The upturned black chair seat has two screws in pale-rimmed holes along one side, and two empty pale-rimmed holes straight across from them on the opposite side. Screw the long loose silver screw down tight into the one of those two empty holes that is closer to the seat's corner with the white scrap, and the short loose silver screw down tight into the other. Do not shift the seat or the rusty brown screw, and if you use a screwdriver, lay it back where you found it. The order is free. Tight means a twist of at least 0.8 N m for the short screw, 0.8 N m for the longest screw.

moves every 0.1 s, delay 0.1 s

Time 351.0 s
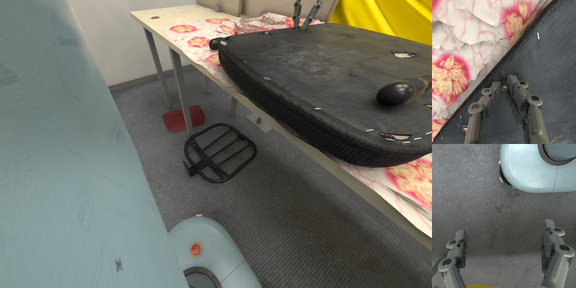C552 R560587195501600501446500584104e493541151 L567530392500600500587500450010e513490336

L500500500501475500507
L500500500500451500500
L500500500500440500500
L501502500500439500500
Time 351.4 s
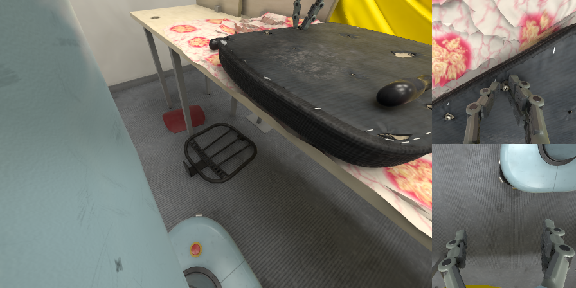C552 R560587195501600501446500584104e493541151 L567529392500600500600500492017e513490336

L501501500500439500500
L501501499500439500500
L501501499500439500500
L500501499500439499500
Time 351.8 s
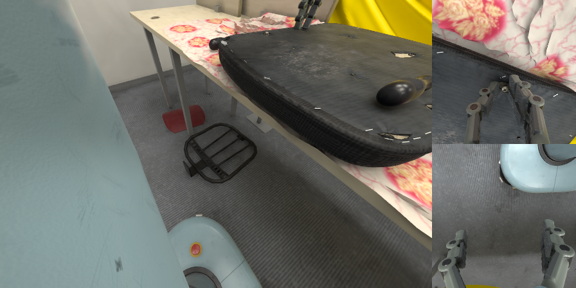C552 R560587195501600501445500584104e493541151 L567529392499600500559500580017e514489336

L500501500500439499500
L500501500500439499500
L501501500500440500500
L500501500499440500500
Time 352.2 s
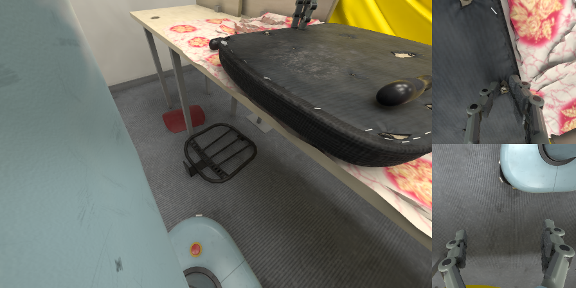C552 R560587195501600501445500584104e493541151 L567530392500600500485500599017e514490336

L500500500499439499500
L500501500500439499500
L500501500500439500500
L500501499499439500500
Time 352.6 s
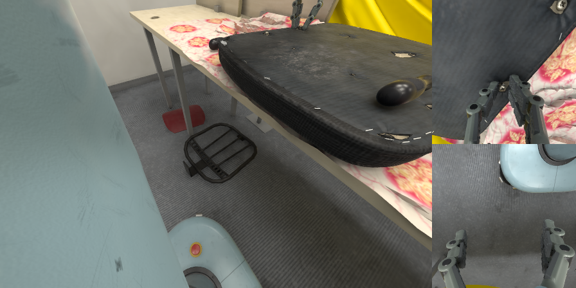C552 R560587195501600501445500584104e493541151 L567529392500600500409500541017e514489336

L500501499499439500500
L500501500500440500500
L500501500500440499500
L500501499500439499500
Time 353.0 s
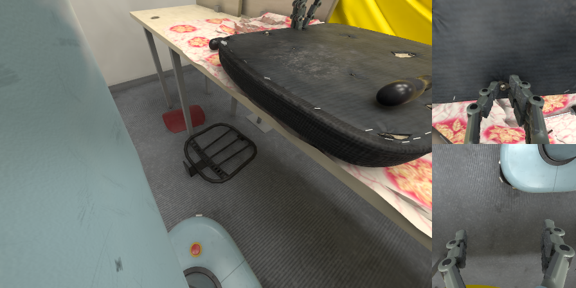C552 R560587195501600501446500584104e493541151 L567529392500600500411500455017e514489336

L500501499500439499500
L500501499499439500500
L500501500499439500500
L500501500500440499500
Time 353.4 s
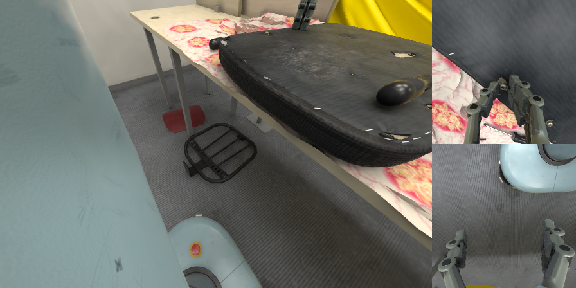C552 R560587195501600501446500584104e493541151 L567530392500600500479500402017e514489336

L500501500500440499500
L500501500500447499491
L501501500500488500500
L500501500500533500500
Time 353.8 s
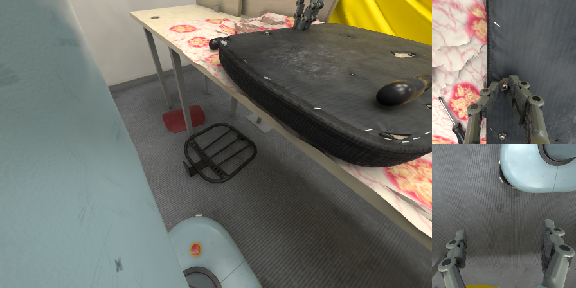C552 R560587195501600501445500584104e493541151 L567530392500600500539500408012e513490336

L500501500500557500500
L500500500501562500500
L500500500501562500500
L500501499500562500500
